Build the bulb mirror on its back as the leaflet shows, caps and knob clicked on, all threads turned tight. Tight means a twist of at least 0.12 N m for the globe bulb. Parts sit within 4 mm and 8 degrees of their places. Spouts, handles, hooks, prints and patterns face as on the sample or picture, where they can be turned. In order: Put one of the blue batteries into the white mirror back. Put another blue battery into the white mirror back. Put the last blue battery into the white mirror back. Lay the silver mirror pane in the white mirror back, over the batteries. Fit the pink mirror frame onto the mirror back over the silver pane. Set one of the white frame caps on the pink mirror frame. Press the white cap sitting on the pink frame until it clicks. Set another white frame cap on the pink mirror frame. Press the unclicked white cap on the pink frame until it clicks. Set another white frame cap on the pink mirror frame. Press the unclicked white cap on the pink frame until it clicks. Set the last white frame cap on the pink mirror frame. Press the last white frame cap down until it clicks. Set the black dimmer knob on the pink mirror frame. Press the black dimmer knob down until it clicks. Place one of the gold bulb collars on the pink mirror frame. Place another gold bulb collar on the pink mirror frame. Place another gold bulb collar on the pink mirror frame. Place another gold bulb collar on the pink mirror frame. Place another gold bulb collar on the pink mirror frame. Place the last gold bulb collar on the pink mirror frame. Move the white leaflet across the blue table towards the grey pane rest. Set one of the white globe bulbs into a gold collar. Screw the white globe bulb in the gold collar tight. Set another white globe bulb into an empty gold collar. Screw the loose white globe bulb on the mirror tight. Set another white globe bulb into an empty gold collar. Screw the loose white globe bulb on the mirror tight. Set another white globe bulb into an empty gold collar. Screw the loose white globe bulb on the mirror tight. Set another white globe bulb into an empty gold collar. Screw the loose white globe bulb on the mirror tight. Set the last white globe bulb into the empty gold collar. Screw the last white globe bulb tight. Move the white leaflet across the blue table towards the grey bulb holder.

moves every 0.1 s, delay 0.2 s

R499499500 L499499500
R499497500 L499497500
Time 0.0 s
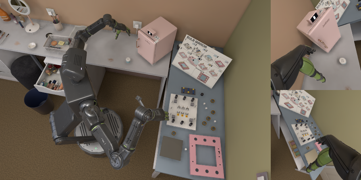C560 R535777358501600500593499537096t515488623i521606624m504606625r487607622l472604602e481774296 L474797550500600500407500464096t515512623i521394624m504394625r487393622l472396602e389792539

R499490499e500491500 L499490500e500491500
R500482499e499482499 L500482499e500482500
R500476500e501477500 L500475500e501477500
R499473500e504478503 L499472500e502477500
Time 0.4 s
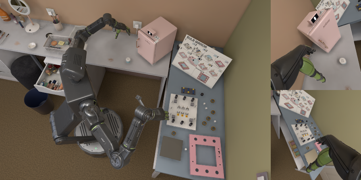C560 R535774358501600500593499537096t515488623i521606624m504606625r487607622l472604602e482773297 L474794550500600500407500464096t515512623i521394624m504394625r487393622l472396602e389790539

R499474500e502478502 L499474500e501477500
R499475499e501477500 L499475499e500477500
R499478499e499478499 L499478499e500479500
R499479500e499479499 L499479499e499480500
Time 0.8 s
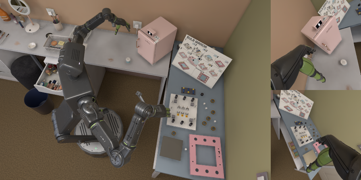C560 R535763358501600500593499537096t515488623i521606624m504606625r487607622l472604602e483763297 L474783551500600500407500464096t515512623i521394624m504394625r487393622l472396602e390780539

R499485500e496480497 L499485500e497481499
R498492499e495487497 L499492500e496490499
R498498499 Le498497500
hold
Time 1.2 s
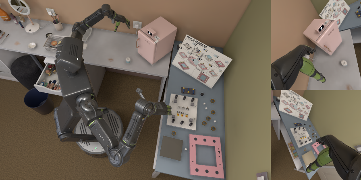C560 R535755358501600500593499537096t515488623i521606624m504606625r487607622l472604602e482754297 L474776551500600500407500464096t515512623i521394624m504394625r487393622l472396602e389771539

hold
hold
L499492499
L498486498500501500500
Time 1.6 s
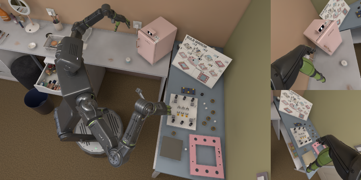C560 R535755358501600500593499537096t515488623i521606624m504606625r487607622l472604602e482753296 L474776550500600500407500464096t515512623i521394624m504394625r487393622l472396602e389770539

L492483493500505500500
L485484487500510500500
L476493479500513500500e477496499
L468504471500515500500e472507495
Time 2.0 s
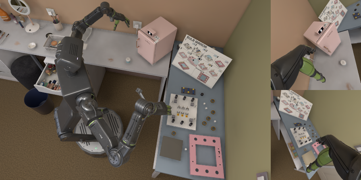C560 R535755358501600500593499537096t515488623i521606624m504606625r487607622l472604602e482753296 L472771548500600500405500469096t515512623i521394624m504394625r487393622l472396602e390769539

L465510467499516500500e477522491
L464512467499516500500e486534487
L464513467499516500500e484531485
L464513467499516501500e477522485
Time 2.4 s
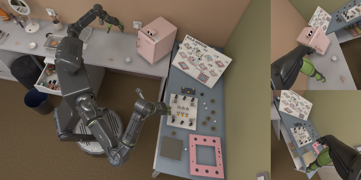C560 R535755358501600500593499537096t515488623i521606624m504606625r487607622l472604602e481753296 L459772536501600500400501491096t515512623i521394624m504394625r487393622l472396602e380772537

L464513467500516501500e473516485
L464513468500516501500e471514484
L468511471499514501500e476512485
L473509476499512501500e481511486
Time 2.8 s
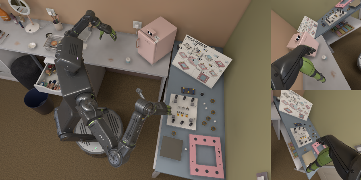C560 R535756358501600500593499537096t515488623i521606624m504606625r487607622l472604602e481753296 L445778522501600501401501515096t515512623i521394624m504394625r487393622l472396602e371783530

R500499500 L481507483499508500500e486508488
L488504489499505500500e490504492
L494502495e495502496
L498501498500501501500
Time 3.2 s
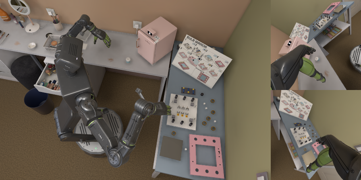C560 R535755358501600500593499537096t515488623i521606624m504606625r487607622l472604602e482753296 L435782512501600500404501530096t515512623i521394624m504394625r487393622l472396602e362788524

L500500500
hold
hold
hold
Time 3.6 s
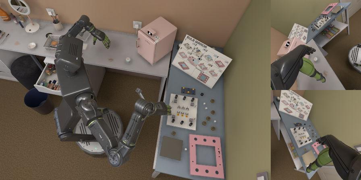C560 R535755358501600500593499537096t515488623i521606624m504606625r487607622l472604602e482753296 L434783511500600500405500531096t515512623i521394624m504394625r487393622l472396602e361789523

hold
L499498500
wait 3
B502499501
B508497503
B517493507
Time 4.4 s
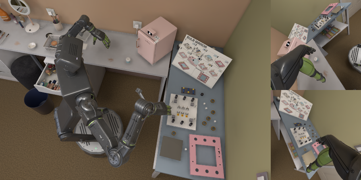C560 R535755358501600500593499537096t515488623i521606624m504606625r487607622l472604602e482753296 L434782511500600500405500531096t515512623i521394624m504394625r487393622l472396602e361788523

B528488510
L506500500 B537484514
B545482517
B551479520
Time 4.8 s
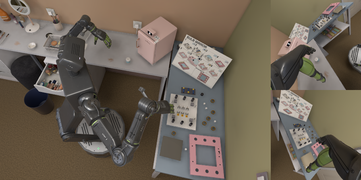C560 R539755360502600500592498538096t515488623i521606624m504606625r487607622l472604602e491753298 L436782512500600500405500530096t515512623i521394624m504394625r487393622l472396602e366788522

B556477521
B560476523
B561476523
B561476524
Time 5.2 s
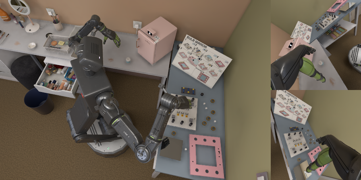C560 R569755368501600500590499544096t515488623i521606624m504606625r487607622l472604602e521753303 L456782513500600500403500524096t515512623i521394624m504394625r487393622l472396602e383788520

B559476523
B557477522
B552479520
B546481518
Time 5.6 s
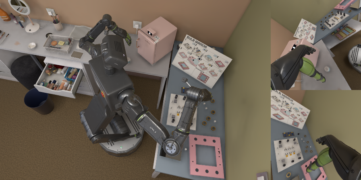C560 R600755380501600500587499550096t515488623i521606624m504606625r487607622l472604602e556753312 L478782517500600500401500517096t515512623i521394624m504394625r487393622l472396602e404788518

B538484515
B530488511
B521491508
B511495504
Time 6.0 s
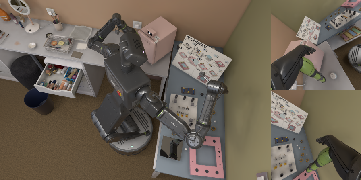C560 R624756391500600500584500555096t515488623i521606624m504606625r487607622l472604602e583753320 L494782521499600500401499512096t515512623i521394624m504394625r487393622l472396602e420789518

hold
hold
hold
hold
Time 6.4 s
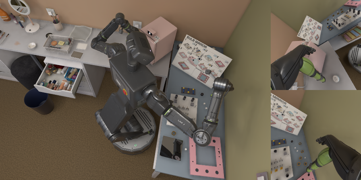C560 R630756394501600500583499556096t515488623i521606624m504606625r487607622l472604602e591753322 L499782522500600500401500510096t515512623i521394624m504394625r487393622l472396602e424789518

hold
hold
hold
hold
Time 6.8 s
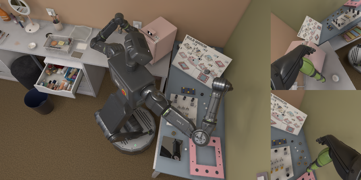C560 R629755394501600500583499556096t515488623i521606624m504606625r487607622l472604602e591753323 L498782522500600500401500510096t515512623i521394624m504394625r487393622l472396602e424788518

hold
Rm500499500
Ri498500500m500485500r500492501l500499501
Ri496500500m500453485r500462496l502480507
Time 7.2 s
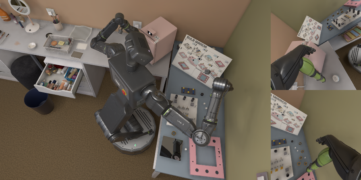C560 R630755394501600500583499556096t515488623i521606624m504606625r487607622l472604602e591753323 L498782522500600500401500510096t515512623i521394624m504394625r487393622l472396602e424788518

Ri495500500m501445465r502437471l505448498
Rm502459453r502448450l507438471
Ri498500500m502483465r502475452l505460452
Rr501496474l502487464
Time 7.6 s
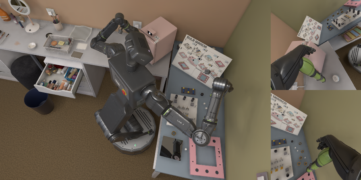C560 R630755394501600500583499556080t515488623i517606624m504560610r488565615l474579609e591753323 L498782522500600500401500510096t515512623i521394624m504394625r487393622l472396602e424788518

Rl500500483
hold
R500502502500501500500t500511501i500489501r500500498l500501497
R499508505499502500500
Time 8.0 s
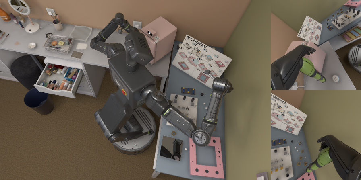C560 R630755394501600500583499556072t515488623i515605624m506543575r490540568l478538563e591753323 L498782522500600500401500510096t515512623i521394624m504394625r487393622l472396602e424788518

R498517511498503500500t500513500i500487499
R498526517498505500500t500510496i500487489
R498534523497507500500t500512490i500485483
R498540527496509500500t501512483i501489485
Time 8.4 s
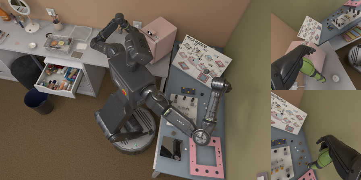C560 R629759397501600499584500554054t515500624i515593625m506543575r490540566l478539560e592754324 L498782522500600500401500510096t515512623i521394624m504394625r487393622l472396602e424788518

R498543528496510500500t501510486i501490493
R498543528496510500500t501511492i502490499
R497544529496509501500t500510498i501488500
R497544528496509501500t501512500i501495500
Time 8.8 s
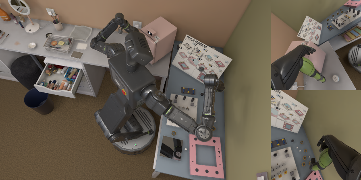C560 R629776407500600494591503542029t517515609i516575608m506543575r490540566l478539560e597761332 L498782522500600500401500510096t515512623i521394624m504394625r487393622l472396602e424788518

R498543528496510500500t501508500i501495500
R498543528496510500500
R497543528496509501500t500500499i500497499m500500499
R497544528496509501500t500504497i501490496m500500498r500501498l501500498e503521535
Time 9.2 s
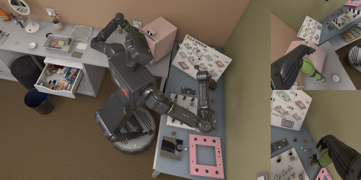C560 R628796420497599488596506528011t517528607i518565608m506543575r490540566l478539560e602772346 L498782522500600500401500510096t515512623i521394624m504394625r487393622l472396602e424788518

R498543527497509501500t500502500i500499500m500501500r500500501l501500500
R498543527497510501500t501504498i501496498m500500499r500500499l501500499
R497544527496510502500t500500501i499504502m500500501r500500501l500500501
R498543528496509502500
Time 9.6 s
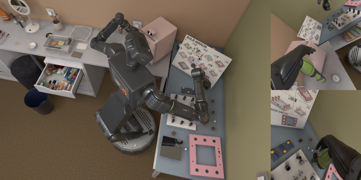C560 R627812431494598483598509516005t518531605i519558606m506543573r490540565l479539559e603781362 L498782522500600500401500510096t515512623i521394624m504394625r487393622l472396602e424788518

R498542527497509501500
R498542526498509501500
R498540524498509501500e489512536
R499535521498508501500e490508534
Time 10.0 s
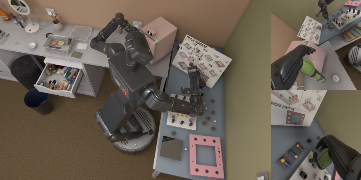C560 R626832443488597478599512501005t518532606i518561608m506543574r490540566l479539560e600790379 L498783523500600500401500510096t515512623i521394624m504394625r487393622l472396602e424788518

R499527515499505501500
R499518507499503501500
R500510500
R500504499
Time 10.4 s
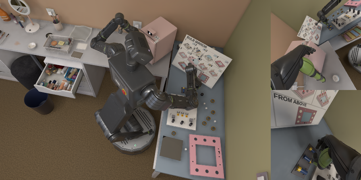C560 R625850454483596476598515487006t518532606i518562608m506543574r490540566l479539560e595795392 L498783523500600500401500510096t515512623i521394624m504394625r487393622l472396602e424788518

hold
hold
R500499499
hold
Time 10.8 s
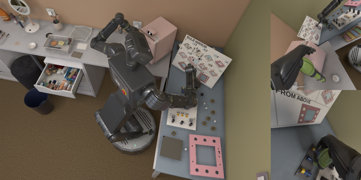C560 R624853455482595476598515486006t518532606i518562608m506543574r490540566l479539560e594796394 L498783523500600500401500510096t515512623i521394624m504394625r487393622l472396602e424788518

hold
hold
hold
R499498497
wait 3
R502501493
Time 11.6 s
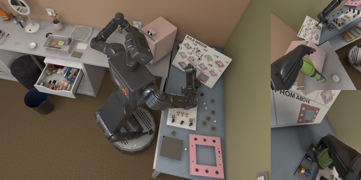C560 R624853454482595476598515486006t518532606i518562608m506543574r490540566l479539560e594796393 L498783523500600500401500510096t515512623i521394624m504394625r487393622l472396602e424788518

R503503487501501500500
R504507484
R503511485
R501513490
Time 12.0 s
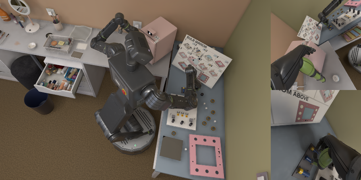C560 R625854452482596476598515486006t518532606i518562608m506543574r490540566l479539560e594796391 L498783523500600500401500510096t515512623i521394624m504394625r487393622l472396602e424788518

R500511496
R500506499
hold
R499501499500500500500
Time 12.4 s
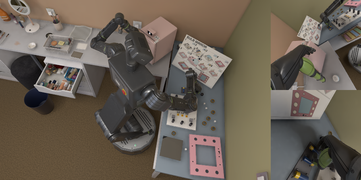C560 R626858448482596477598515485006t518532606i518562608m506543574r490540566l479539560e594798388 L498782522500600500401500510096t515512623i521394624m504394625r487393622l472396602e424788518

hold
hold
Ri500502501
hold
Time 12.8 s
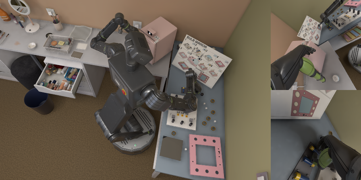C560 R626859448482596477598514485005t518532606i518561607m506543574r490540566l479539560e593798388 L498783523500600500401500510096t515512623i521394624m504394625r487393622l472396602e424788518

hold
hold
hold
Ri499502501
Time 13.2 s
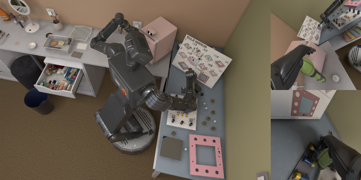C560 R626859448483596477598514485005t518532606i518562607m506543574r490540566l479539560e593798388 L498783522500600500401500510096t515512623i521394624m504394625r487393622l472396602e424788518

Rt500502500i500500501
Rt500505500i500496501
hold
Ri501495500
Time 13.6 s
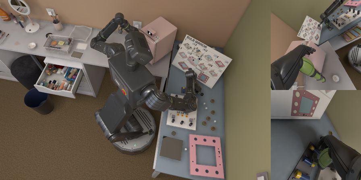C560 R626859448483596477598514485005t518532606i518562607m506543574r490540566l479539560e593798388 L498783523500600500401500510096t515512623i521394624m504394625r487393622l472396602e424788518

Rt500498500i500499500
Rt500500498i500498498m500500499r500500499l500500499
Rt501503497i501496497m500500497r500500497l501500497
Rt501506497i501495498
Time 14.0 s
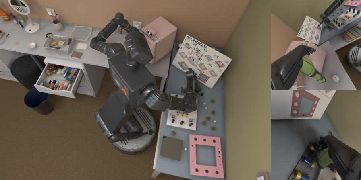C560 R627859448483596477598514485002t518535607i518559608m506543574r490540566l479539560e593798388 L498783523500600500401500510096t515512623i521394624m504394625r487393622l472396602e424788518

Rm500500497r500500497l501501497
R499499499m500500497r500500497l501500497
R499498499i501495498m500500497l500500498
R499494499500499500500m500500497r500500497l500500498
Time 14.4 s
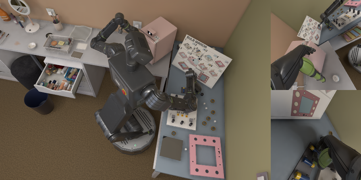C560 R626859448482596477598514485002t518535606i519559607m507543571r490540563l479539557e593798388 L498783523500600500401500510096t515512623i521394624m504394625r487393622l472396602e424788518

R500488498500497500500t500503499i500497499m500500497l500500498
R499484497500489498500t500502499i500498499m500500497r500501498l500501498
R496482496500478497500m500501498l500501499e509491478
R495482495501471496500m500501500r500502500l500501500e510489471
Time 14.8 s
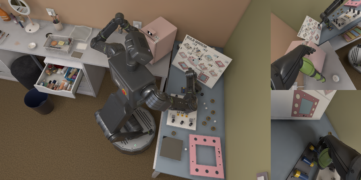C560 R626857448483596476598514487002t518535606i519558608m507543567r490540559l479540554e594797387 L498783523500600500401500510096t515512623i521394624m504394625r487393622l472396602e424788518

R494483495501469496500e509488468
R494485495501468497500
R494486495502468497500
R493487493503468497500t500503499i501497499l500500501
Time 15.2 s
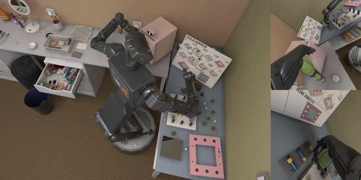C560 R625850446499596473596509526002t518535606i518559608m507544566r490542559l478541553e598793376 L498783522500600500401500510096t515512623i521394624m504394625r487393622l472396602e424788518

R493489491503468497500t500504499i501496499
R492490490504468497500m500500499r499500499l500500499
R492491490504469498500t500505498i500495498m500500498r499500498l500501498e499480464
R491493490504469499500t501506497i501494497r500501498e499477466
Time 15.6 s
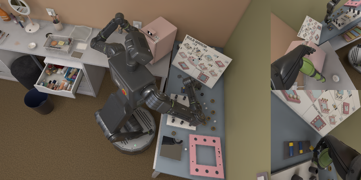C560 R623844444516597479573503568002t518535606i519558608m507544566r490542559l478541554e600788360 L498783523500600500401500510096t515512623i521394624m504394625r487393622l472396602e424788518

R491494489504468499500m500500498r500501498
R491495488504468499500l500500499
R491496488505468500500
R492497489505472500500
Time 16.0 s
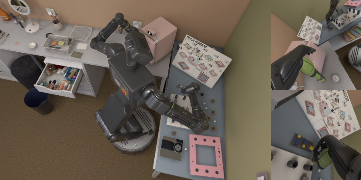C560 R619841440525597494533497594002t518535606i519558608m507544564r490543557l478542552e599779345 L498783522500600500401500510096t515512623i521394624m504394625r487393622l472396602e424788518

R494498490504477500500e502475490
R495499492503479501500
R496499492502480501500
R495500492502482501500
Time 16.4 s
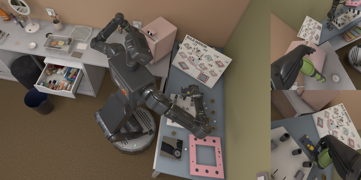C560 R616840436525596511491491599002t518535606i519558608m507544563r490543556l478541551e599769338 L498782522500600500401500510096t515512623i521394624m504394625r487393622l472396602e424788518

R494499492503482501500t500504498i500496497e495506494
R493499492503481501500t500502499i500497498m500500501r500500501l501500501e493513494
R491499489503477502500t500503499m500500502e494513496
R489499486504471502500r500499502l501499502
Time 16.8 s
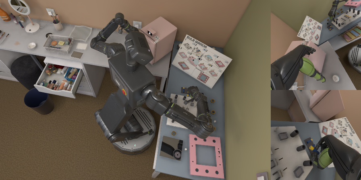C560 R614840433520596520465487593002t518535606i519558608m507544563r490543556l478541551e599765336 L498783522500600500401500510096t515512623i521394624m504394625r487393622l472396602e424788518

R486499484504468503500
R484498482504468503500t501504498i501496498
R479499477503469503500t501505498m500500499r500501499l500501499
R474500471502471503500t501506497i501495497r500501498
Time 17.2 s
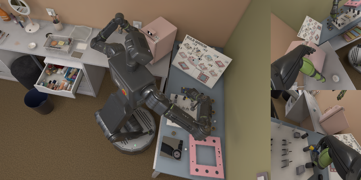C560 R609840428506595530432482571002t518534606i518558608m507544565r490542558l479541553e597770335 L498782522500600500401500510096t515512623i521394624m504394625r487393622l472396602e424788518

R471502467502476503500i501494497m500500498l500501498
R469507466501481502500e494495488
R475517473500486502500r500500499
R483525483500489502500t500505497i501495497
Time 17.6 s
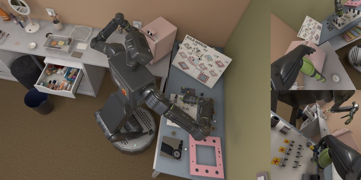C560 R598841416489594533410476536002t518535606i519558608m507544564r490543557l478542552e596772334 L498783522500600500401500510096t515512623i521394624m504394625r487393622l472396602e424788518

R491525491500492501500t500505498i501496498m500501500
R497518497t500502499i500498499
R499509499m500500502r500500501l501499502
R500503500m500499503r500499502
